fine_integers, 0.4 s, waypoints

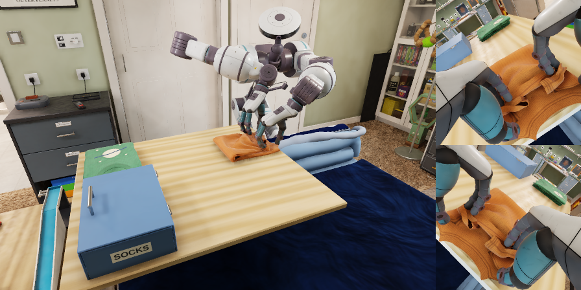R 678 -389 902, 8 1 -100, 33 -94 2, 46, tips 21 25 153, 30 91 154, 6 91 155. L 820 -383 901, -8 -1 -100, 8 100 -2, 46, tips 21 -25 153, 30 -91 154, 6 -92 155. Base. Camera 1693 -898 1407, -84 28 -46, 32 95 -2
67807,-38933,90178,30855,5325,1263,4607,2126,2473,15315,3001,9092,15446,586,9147,15467,82045,-38253,90101,-1198,-30611,244,4609,2136,-2495,15328,2970,-9131,15448,568,-9156,15468,0,0,0

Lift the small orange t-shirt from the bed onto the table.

67694,-32199,89815,31375,5456,839,4609,2113,2412,15327,3003,9074,15447,590,9162,15472,81423,-31599,89823,-1161,-30947,-510,4635,2125,-2509,15328,2930,-9168,15493,590,-9248,15459,-2,-2,1
